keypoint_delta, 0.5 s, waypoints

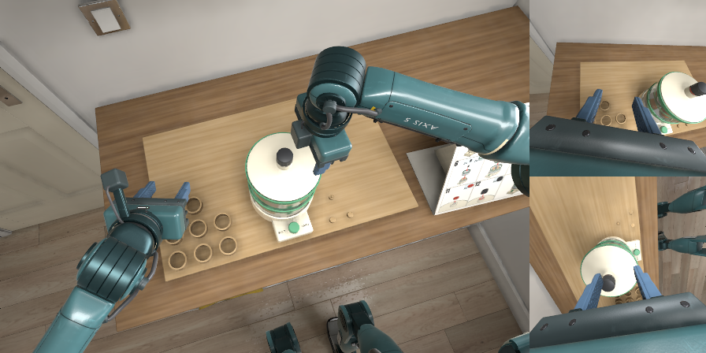R 80 512 241, 0 100 0, 31 1 -95, 55. L -186 524 179, 2 69 72, 100 0 -3, 54. Base. Camera 1682, -2 93 36, 100 2 0

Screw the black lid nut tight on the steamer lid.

R578491475500500500501499500
